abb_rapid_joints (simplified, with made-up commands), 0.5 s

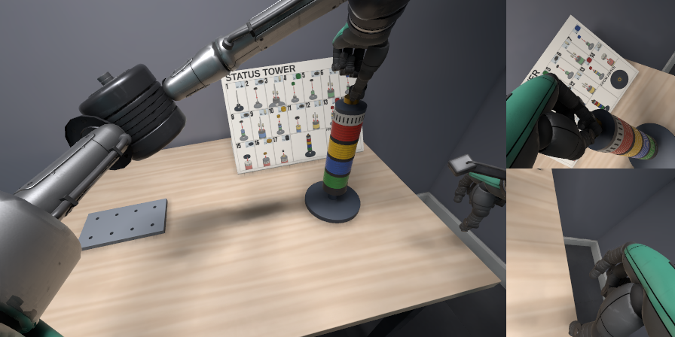R joints 75 52 -73 101 47 -66 52, 596 -200 849, 0 0 -100, 100 1 0, 40, tips 15 9 124, 15 84 125, 6 44 74, -10 40 66, -21 39 60. L joints 97 20 -64 86 49 -101 63, 602 44 1067, 1 1 -100, -99 -17 -1, 0, tips 8 -44 121, 18 -44 121, 6 -44 64, -10 -42 57, -22 -41 52. Torso joints 208. Base. Head 25 33. Camera 153 36 1264, 66 35 -66, 41 -91 -7
T_ROB_R: MoveAbsJ [75.5,52.1,-72.9,101.0,46.9,-65.6,52.3], v10, fine, tool0;
T_ROB_R: g_MoveTo 39.9;
T_ROB_R: Set_thumb [14.8,9.0,124.0];
T_ROB_R: Set_index [14.9,84.0,125.0];
T_ROB_R: Set_middle [6.2,43.8,74.2];
T_ROB_R: Set_ring [-9.9,40.2,66.1];
T_ROB_R: Set_little [-21.4,39.4,59.7];
T_ROB_L: MoveAbsJ [97.1,20.3,-63.8,86.4,48.9,-101.2,62.5], v10, fine, tool0;
T_ROB_L: g_MoveTo 0.0;
T_ROB_L: Set_thumb [8.0,-44.0,121.3];
T_ROB_L: Set_index [18.2,-43.7,120.8];
T_ROB_L: Set_middle [6.4,-44.3,64.1];
T_ROB_L: Set_ring [-10.1,-42.5,57.0];
T_ROB_L: Set_little [-22.0,-41.2,51.7];
Set_torso [207.8];
Set_base [0.0,0.0,0.0];
Set_head [24.6,32.8];

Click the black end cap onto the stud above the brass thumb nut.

T_ROB_R: MoveAbsJ [75.5,52.3,-72.8,101.1,46.9,-65.6,52.3], v10, fine, tool0;
T_ROB_R: Set_thumb [14.2,8.3,123.9];
T_ROB_R: Set_index [14.8,84.0,124.9];
T_ROB_R: Set_middle [6.2,43.8,74.3];
T_ROB_R: Set_ring [-9.9,41.0,65.5];
T_ROB_R: Set_little [-21.1,39.5,58.9];
T_ROB_L: MoveAbsJ [97.9,20.0,-63.3,85.4,49.2,-101.6,61.8], v20, fine, tool0;
T_ROB_L: g_MoveTo 14.7;
T_ROB_L: Set_thumb [15.4,-27.2,124.4];
T_ROB_L: Set_index [14.7,-70.2,125.7];
T_ROB_L: Set_middle [6.4,-43.8,73.0];
T_ROB_L: Set_ring [-10.0,-41.4,63.6];
T_ROB_L: Set_little [-20.9,-38.7,58.6];
Set_base [0.1,0.0,0.0];
